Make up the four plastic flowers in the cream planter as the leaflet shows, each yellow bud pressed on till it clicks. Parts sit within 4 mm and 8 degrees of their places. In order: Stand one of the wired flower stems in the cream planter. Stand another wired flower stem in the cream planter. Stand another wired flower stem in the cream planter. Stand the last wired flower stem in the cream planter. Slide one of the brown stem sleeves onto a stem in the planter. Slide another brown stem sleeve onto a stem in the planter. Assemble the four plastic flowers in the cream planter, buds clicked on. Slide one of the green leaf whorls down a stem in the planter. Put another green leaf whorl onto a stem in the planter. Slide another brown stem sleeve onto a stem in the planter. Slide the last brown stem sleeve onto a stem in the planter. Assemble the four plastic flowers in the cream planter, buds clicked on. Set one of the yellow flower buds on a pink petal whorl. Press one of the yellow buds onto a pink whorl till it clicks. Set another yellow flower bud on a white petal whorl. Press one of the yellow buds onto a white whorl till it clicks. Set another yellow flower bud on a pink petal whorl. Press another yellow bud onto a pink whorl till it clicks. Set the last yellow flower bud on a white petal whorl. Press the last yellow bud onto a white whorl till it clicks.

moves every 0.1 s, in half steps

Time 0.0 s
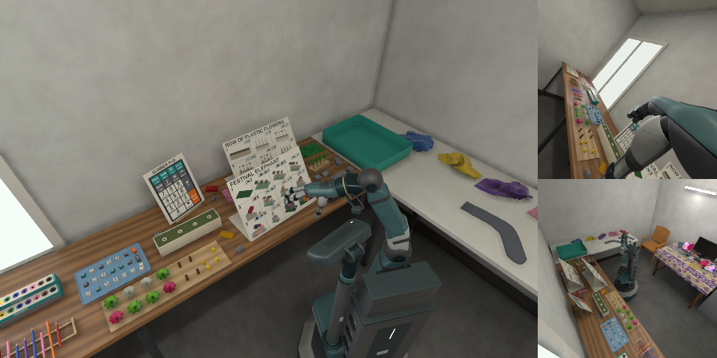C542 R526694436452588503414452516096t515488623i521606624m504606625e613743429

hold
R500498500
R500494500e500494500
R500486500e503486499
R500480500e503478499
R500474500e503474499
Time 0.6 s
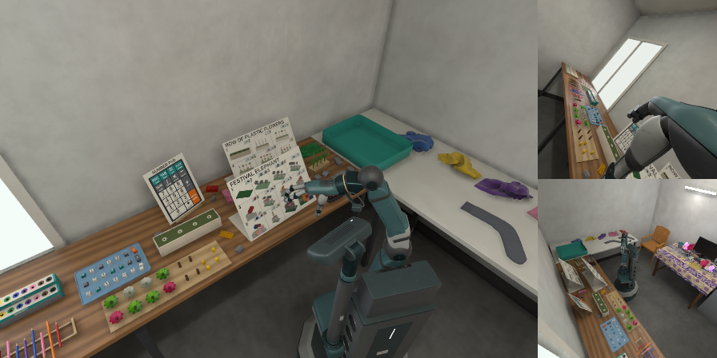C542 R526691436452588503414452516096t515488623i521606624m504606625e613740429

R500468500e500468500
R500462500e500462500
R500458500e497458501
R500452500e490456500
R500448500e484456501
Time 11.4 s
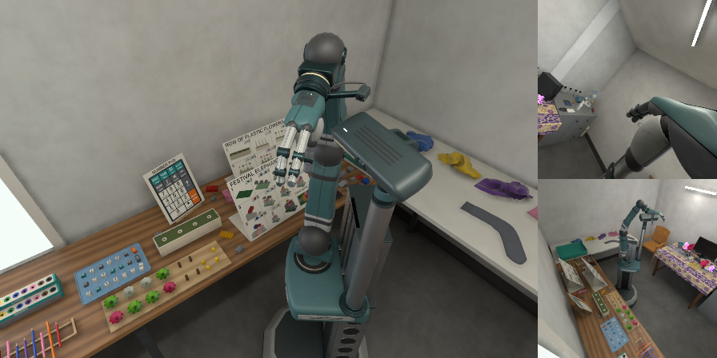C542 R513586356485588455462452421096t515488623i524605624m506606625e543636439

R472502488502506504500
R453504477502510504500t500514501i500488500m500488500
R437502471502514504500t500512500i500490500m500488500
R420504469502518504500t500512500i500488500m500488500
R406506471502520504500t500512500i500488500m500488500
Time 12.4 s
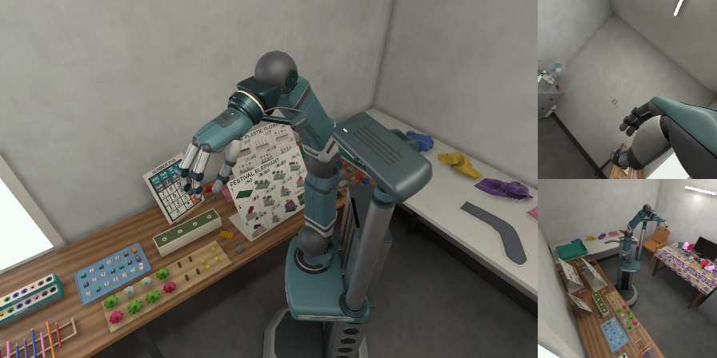C542 R471590353466588466437453438031t515522625i524567626m506570626e536634423

R422510580500534500500t500504500m500496500
R433510590500534500500t500500499i500498500m500499500
R441508595502534501500t500507498i500496499m500496499
R449508601502534501500t500502500i500499500m500499500
R454508605502534501500i500501500
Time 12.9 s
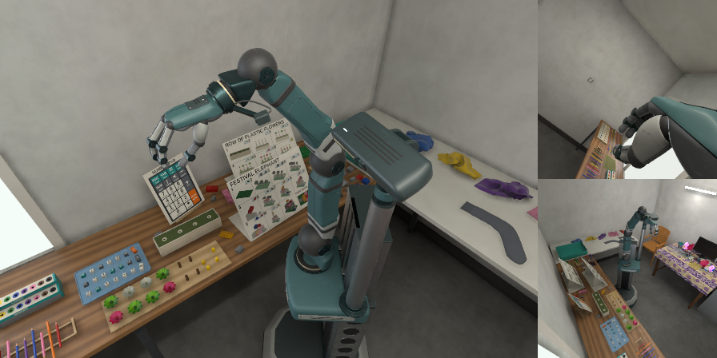C542 R453592376458588478421453461020t515529623i524564625m506565625e540634425

R462510607503534499500
R468510609504534498500
R472510610502534497500
R480512610502534494500
R487514613503534492500
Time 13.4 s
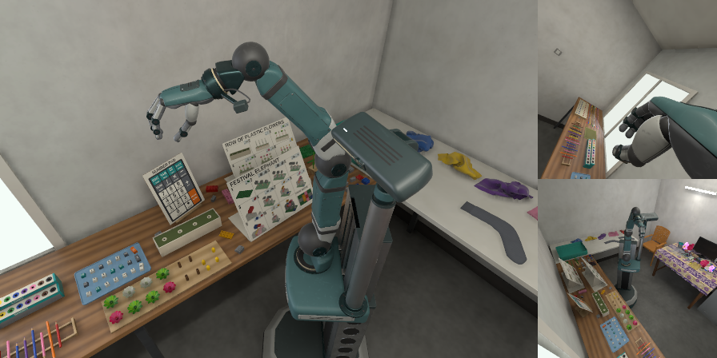C542 R445595405457590493411456487023t515528624i524566625m506566625e543634424

R492516614503534492500
R496518614501534491500
R502520613501534491500
R506522611500534493500
R510524612500534493500
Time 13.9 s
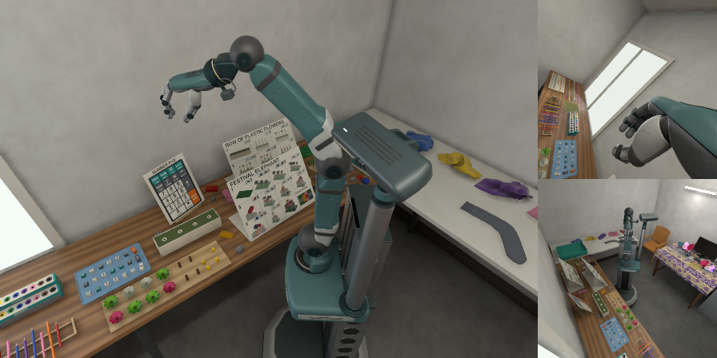C542 R444601434463593505408463515023t515528624i524566625m506566625e543634422

R516526611500534493500
R518530610498534492500
R522534608498532492500
R526536606498532492500
R530538604498530492500
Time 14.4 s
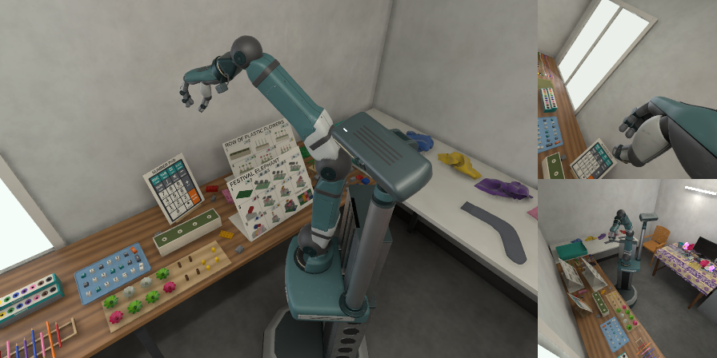C542 R448608460472595512414470541023t515528624i524566625m506566625e543634420

R533540603497530493500
R536544598497530493500
R541548595497528493500
R545550592497528493500
R549552590497526493500
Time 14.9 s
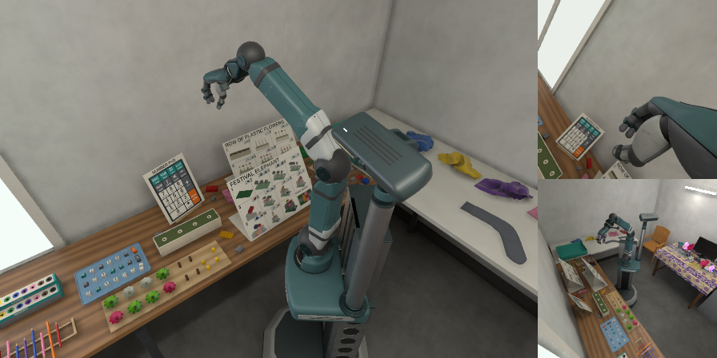C542 R458622488483597515428477566023t515528624i524566625m506566625e542634418

R553554585497526493500
R555556582496526495500
R559558580496526495500
R561560577495524494500
R565562572495524494500
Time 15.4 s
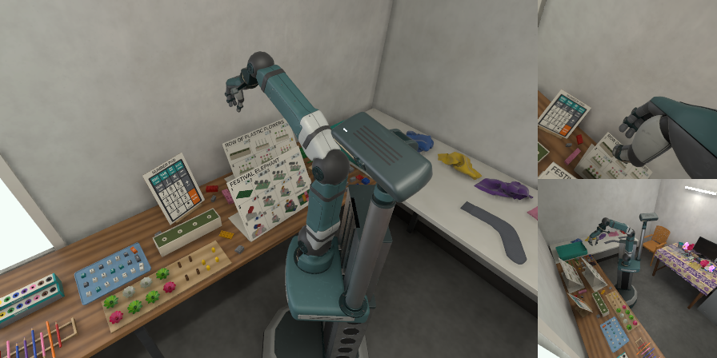C542 R473638509491599513445484582023t515528624i524566625m506566625e540634417

R566562570495524497500
R568562567495522497500
R568562567493522495500
R568562567493522495500
R571564566495520497500
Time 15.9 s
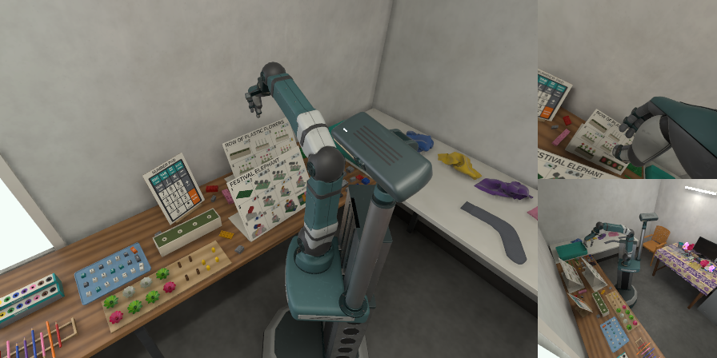C542 R490655527496600508463491593023t515528624i524566625m506566625e537634420

R573562563495520497500
R572562562494520498500
R570564563494520498500
R572564562494518498500
R573562560495518497500
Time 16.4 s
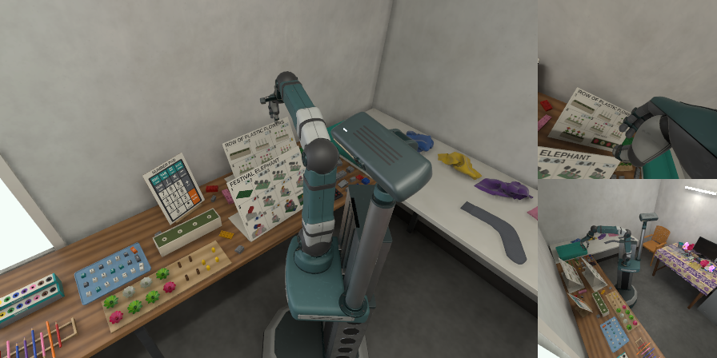C542 R506670542499600503479497598023t515528624i524566625m506566625e535634429

R573562560497516498500
R573562560498516499500
R572564557498516499500
R573564556500516500500
R573564556501514498500
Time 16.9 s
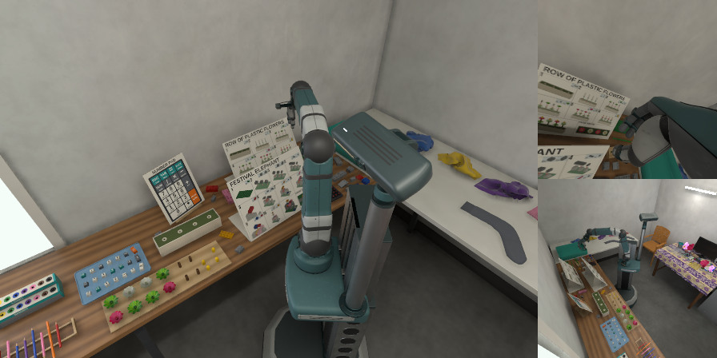C542 R527689560500600500496500600023t515528624i524566625m506566625e535636443

R572564555501514498500
R572564555500514500500
R572564555503512499500
R566562548503512499500
R541538529
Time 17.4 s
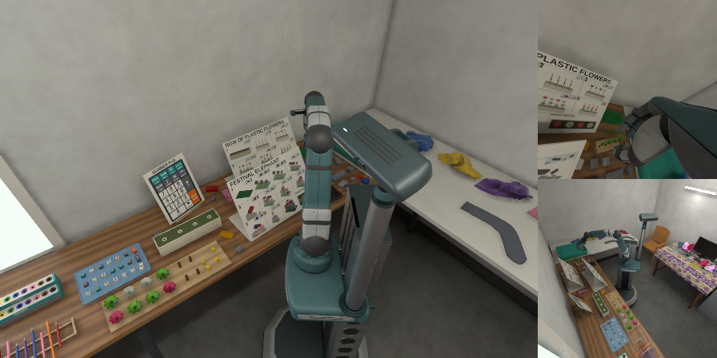C542 R545707574500600500509500600023t515528624i524566625m506566625e539641458

R516512509
hold
hold
hold
hold
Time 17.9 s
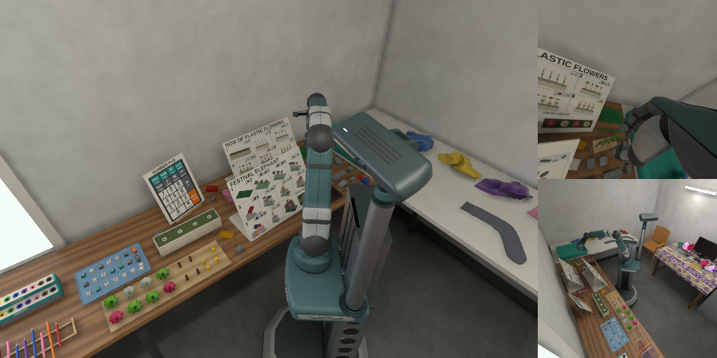C542 R547708576500600500510500600023t515528624i524566625m506566625e540642459

R528528522500504500500
R556558546500510500500
R568570557500512500500
R568568552500510500500
R568564550501510498500
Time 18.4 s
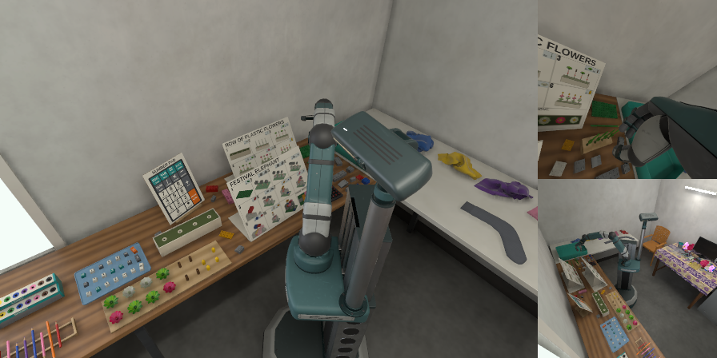C542 R561722586500600499517501598023t515528624i524566625m506566625e545650472

R568564550501510498500
R561560545501508498500
R551550538503506499500
R538534526503506499500
R526524518
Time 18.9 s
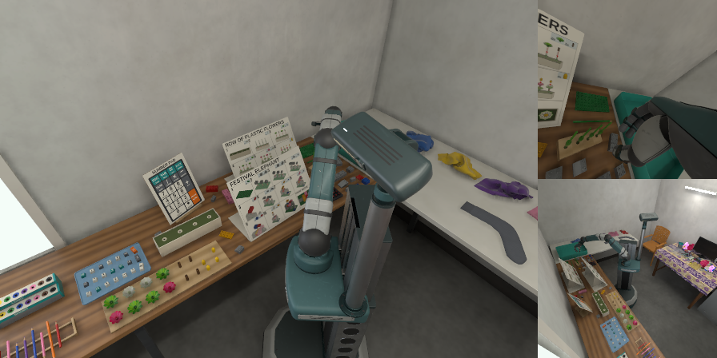C542 R575737597500600500524500597023t515528624i524566625m506566625e551663485

R516514509
R508506503500500500500
hold
R502500501
hold
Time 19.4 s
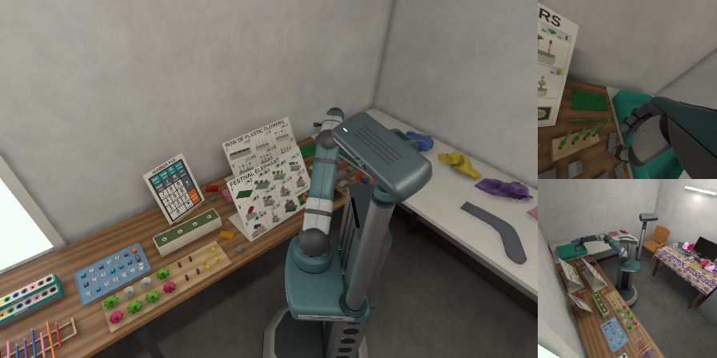C542 R578739599500600500525500597023t515528624i524566625m506566625e553665487

hold
hold
R499506509
R498516520
R496528534500498500500
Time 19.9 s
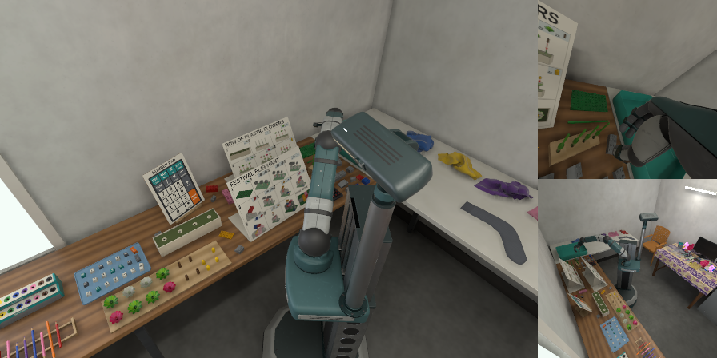C542 R577741602500600500525500597023t515528624i524566625m506566625e553667489

R495536545
R496538551500498500500
R496536551
R498528542501498498500
R497518529
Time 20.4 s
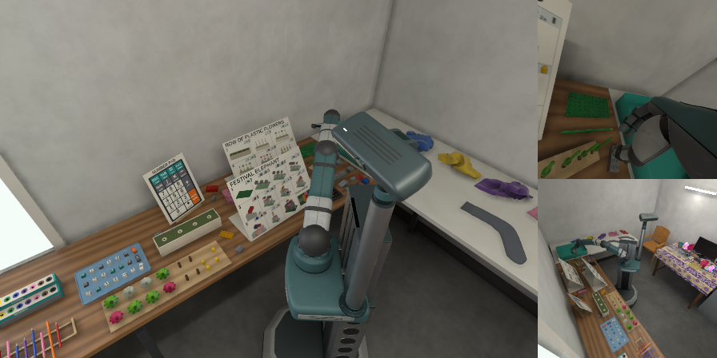C542 R577750615500600500522500597023t515528624i524566625m506566625e554685499

R497508515
R498502506
R501500503500500500500
hold
hold
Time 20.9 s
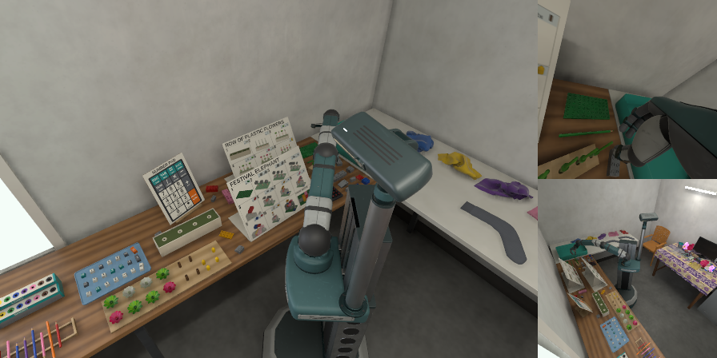C542 R577751616500600500522500598023t515528624i524566625m506566625e554690501

R498500499
hold
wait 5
R503500499
hold
hold
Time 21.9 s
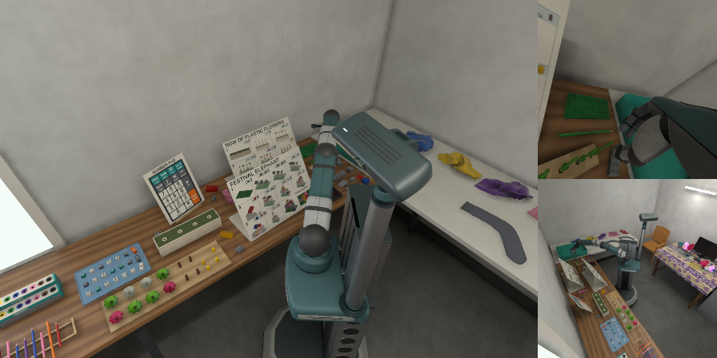C542 R577751616500600500522500597023t515528624i524566625m506566625e554690501

hold
R497512501
R498528503
R498550503
R500564500
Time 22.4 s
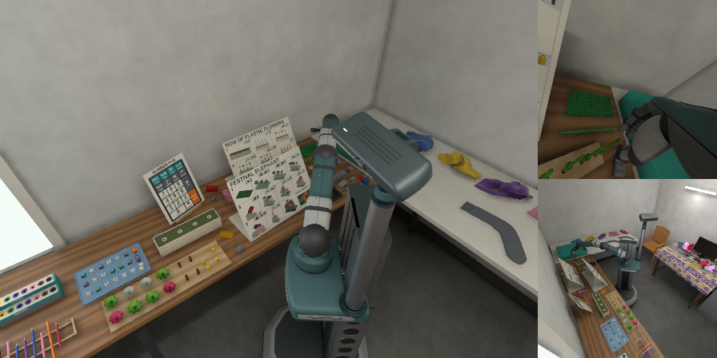C542 R576759616500600500522500598023t515528624i524566625m506566625e554692502

R501572498
R503572499
R503564499
R503554499
R503536499
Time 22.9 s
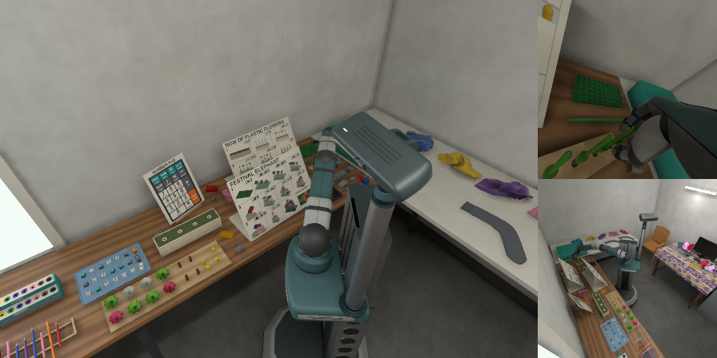C542 R577776616500600500522500597023t515528624i524566625m506566625e555700504

R502518501
R500508500
hold
hold
hold
Rt500505500i500495500m500495500
